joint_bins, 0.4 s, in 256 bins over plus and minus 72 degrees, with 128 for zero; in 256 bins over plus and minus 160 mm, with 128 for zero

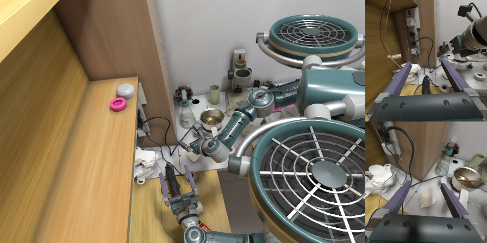R joints 79 -13 -104 53 34 -97 -67, 493 -64 148, 63 -57 -53, -67 -74 0, 80. L joints 26 15 5 66 99 -66 95, 492 120 174, 56 -83 0, -83 -56 0, 80. Torso joints 508. Camera 250 494 852, 30 -64 -70, -94 -31 -12

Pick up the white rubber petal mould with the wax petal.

129 128 129 128 129 127 127 255 128 128 128 130 127 128 130 255 100
